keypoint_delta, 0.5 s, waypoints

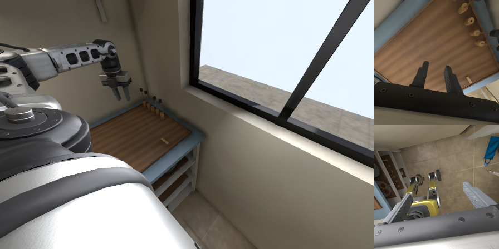R 292 134 -71, 0 100 0, 73 0 -68, 110. L -303 348 551, 0 100 1, 100 0 -5, 34. Base. Head 43 44. Camera 541, 0 69 72, 100 0 0

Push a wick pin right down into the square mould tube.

R500500501500500500500500500 L499500499500500500500500500 B503500427
